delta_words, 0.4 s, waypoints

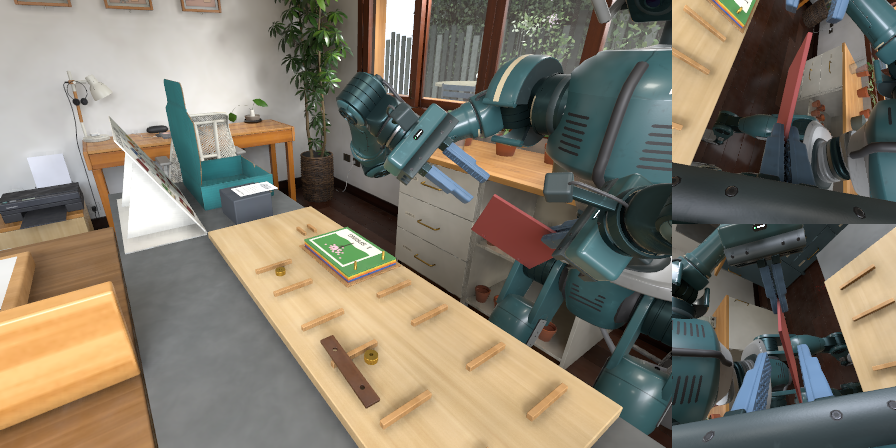R 197 177 504, 76 55 -33, -64 64 -42, 30. L 293 227 430, -1 54 84, 64 -64 42, 3. Base. Camera 423, -1 43 90, 100 1 0

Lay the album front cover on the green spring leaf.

R right 31 down 22 near 17 tipaway 1 ccw 1 tipleft 1 L right 0 tipaway 0 close 3
